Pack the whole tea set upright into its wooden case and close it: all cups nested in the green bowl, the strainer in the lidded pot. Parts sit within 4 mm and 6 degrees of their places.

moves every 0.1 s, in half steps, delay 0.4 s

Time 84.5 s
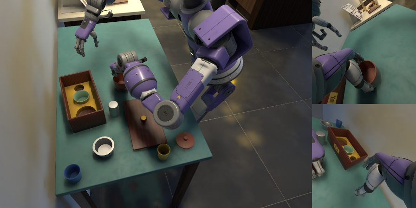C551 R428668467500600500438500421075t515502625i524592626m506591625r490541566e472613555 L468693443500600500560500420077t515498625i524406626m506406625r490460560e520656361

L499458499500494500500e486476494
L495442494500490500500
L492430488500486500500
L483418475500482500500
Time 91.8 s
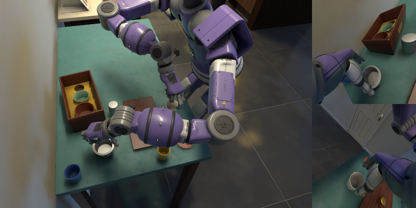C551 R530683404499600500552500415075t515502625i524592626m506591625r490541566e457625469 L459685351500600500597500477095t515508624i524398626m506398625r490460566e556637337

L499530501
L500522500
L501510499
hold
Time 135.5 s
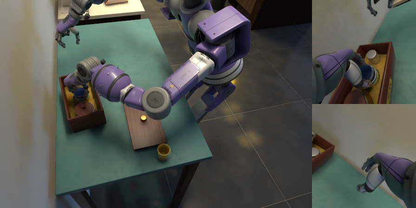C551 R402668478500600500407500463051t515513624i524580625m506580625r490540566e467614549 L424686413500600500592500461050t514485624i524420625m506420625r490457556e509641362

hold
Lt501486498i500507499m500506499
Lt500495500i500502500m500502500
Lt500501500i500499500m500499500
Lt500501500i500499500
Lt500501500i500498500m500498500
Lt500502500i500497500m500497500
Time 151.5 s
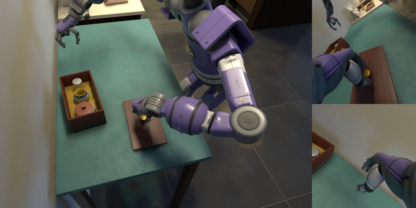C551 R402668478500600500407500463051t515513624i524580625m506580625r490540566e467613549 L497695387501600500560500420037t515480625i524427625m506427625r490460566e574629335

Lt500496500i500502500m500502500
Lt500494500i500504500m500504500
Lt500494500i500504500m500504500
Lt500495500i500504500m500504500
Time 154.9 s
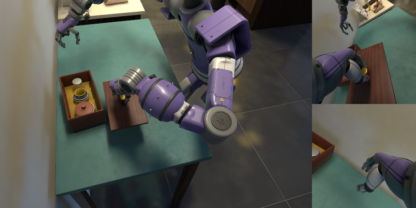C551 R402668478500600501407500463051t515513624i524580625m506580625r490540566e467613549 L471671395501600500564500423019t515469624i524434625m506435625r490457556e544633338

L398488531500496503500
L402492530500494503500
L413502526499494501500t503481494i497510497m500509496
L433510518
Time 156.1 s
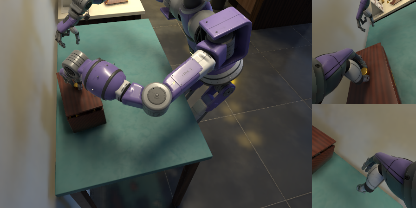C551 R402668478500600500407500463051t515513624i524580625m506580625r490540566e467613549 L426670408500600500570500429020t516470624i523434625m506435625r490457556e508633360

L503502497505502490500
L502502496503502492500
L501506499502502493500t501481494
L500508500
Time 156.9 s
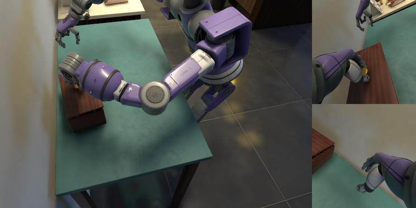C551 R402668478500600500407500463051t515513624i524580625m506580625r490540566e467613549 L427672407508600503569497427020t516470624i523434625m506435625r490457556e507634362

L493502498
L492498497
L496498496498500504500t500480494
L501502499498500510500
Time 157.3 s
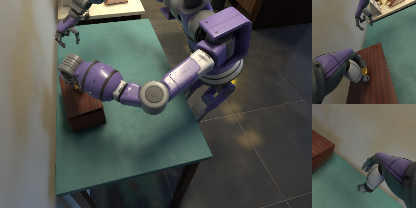C551 R402668478500600500407500463051t515513624i524580625m506580625r490540566e467613549 L427673408508600503569497427020t516470624i523434625m506435625r490457556e506634362

L504508499500498511500
L504508499500498508500
L501504499500500506500
hold
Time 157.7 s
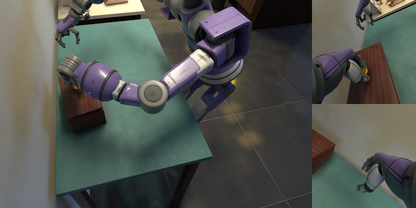C551 R402668478500600500407500463051t515513624i524580625m506580625r490540566e467613549 L426674407507600503569497427020t516470624i523434625m506436624r490457556e506634363

hold
L500502500t499485496i499508498m501506498
Lt500495498i500503499m500502499
Lt500501500i500499500m500499500
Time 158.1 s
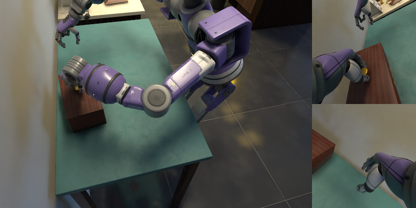C551 R402668478500600500407500463051t515513624i524580625m506580625r490540566e467613549 L426675408501600502569501428020t516469624i523434625m506435624r490457556e509636360

Lt500501500i500499500
Lt500502500i499498500m500498500
Lt500502500i500498500m500498500
Lt500507500i500494500m500494500r500501502
Lt500508500i500493500m500493500r500501505
Li500496500m500496500r500502506
Li501500500r500501506
L500498500m501500501r500501505
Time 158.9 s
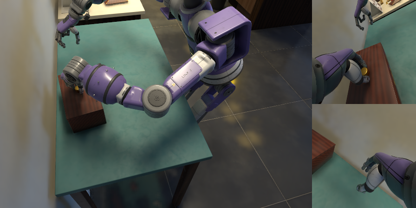C551 R402668478500600500407500463051t515513624i524580625m506580625r490540566e467613549 L426675408500600502569501428029t516474625i523430625m506431625r490458556e509636360

L499486499i500501500
L503468497t500502500i500498500m500497500r500500502
L516450488497500500500t500508500i500492500m500492500e507468480
L535438476t500513500i500487500m500486500
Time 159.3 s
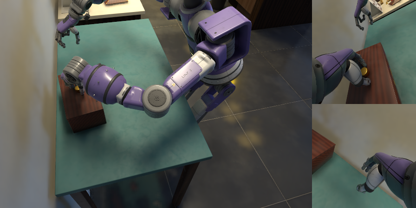C551 R402668478500600500407500463051t515513624i524580625m506580625r490540566e467613549 L426675408500600502569501428039t515480625i524426625m506427625r490460563e509637360

L556438460t500516500i500484500m500484500
L570448452500500500500t500516500i500485500m500485500
L572456451
L567466455499500499500
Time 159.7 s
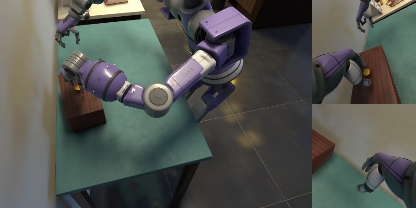C551 R402668478500600500407500463051t515513624i524580625m506580625r490540566e467613549 L430666405500600501569500428054t515488625i524418625m506418626r490460566e511631356

L550476465499500499500t500501500
L532484476
L516492488
hold
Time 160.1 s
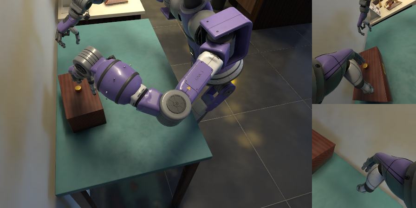C551 R402668478500600500407500463051t515513624i524580625m506580625r490540566e467613549 L442657396499600500569501428084t515503625i524404625m506404626r490460566e520629348

hold
hold
hold
hold
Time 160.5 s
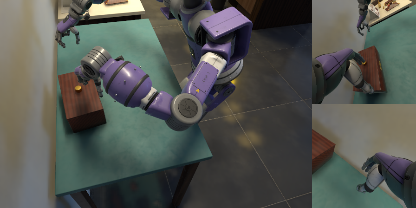C551 R402668478500600500407500463051t515513624i524580625m506580625r490540566e467613549 L448654392500600500569500428085t515503625i524404625m506403626r490460566e527628343

hold
hold
hold
hold
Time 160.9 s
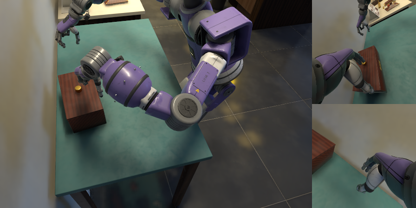C551 R402668478500600500407500463051t515513624i524580625m506580625r490540566e467613549 L448654392500600500569500428085t515503625i524404625m506403626r490460566e527628343

hold
hold
hold
hold
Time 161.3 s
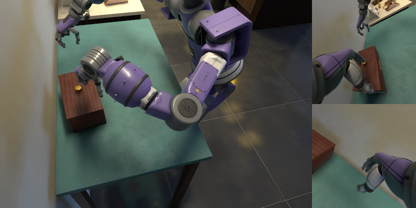C551 R402668478500600500407500463051t515513624i524580625m506580625r490540566e467613549 L448654392500600500569500428085t515503625i524404625m506403626r490460566e527628343

done
